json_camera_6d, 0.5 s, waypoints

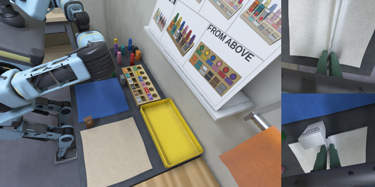R -285 -142 879, -13 53 84, -93 22 -29, 8. L -357 -289 993, -5 74 67, -93 21 -30, 7. Base. Camera 1440, 9 -64 -77
{"right": {"position": [-0.285, -0.142, 0.879], "rotation": [0.337, 0.822, -0.460, -0.932, 0.222, -0.288], "gripper": 0.008}, "left": {"position": [-0.357, -0.289, 0.993], "rotation": [0.362, 0.638, -0.680, -0.931, 0.210, -0.298], "gripper": 0.007}, "base": [0.000, 0.000, 0.000]}

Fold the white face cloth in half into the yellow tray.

{"right": {"position": [-0.282, -0.162, 0.854], "rotation": [0.333, 0.821, -0.464, -0.934, 0.219, -0.284], "gripper": 0.008}, "left": {"position": [-0.354, -0.309, 0.970], "rotation": [0.357, 0.638, -0.683, -0.933, 0.211, -0.291], "gripper": 0.004}, "base": [0.000, 0.000, 0.000]}
